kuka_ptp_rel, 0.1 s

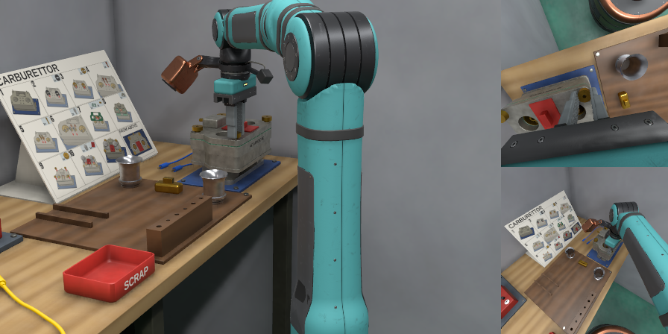R joints 18 -2 100 0 82 -47, 607 -180 126, 0 0 -100, -48 88 0, 22. Camera -736 672 539, 80 -53 -30, -55 -83 0

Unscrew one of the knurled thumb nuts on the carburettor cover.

PTP_REL {A1 0.03, A2 0.01, A3 -0.01, A4 0.05, A5 0.02, A6 -11.37}
GRIP(0.0)
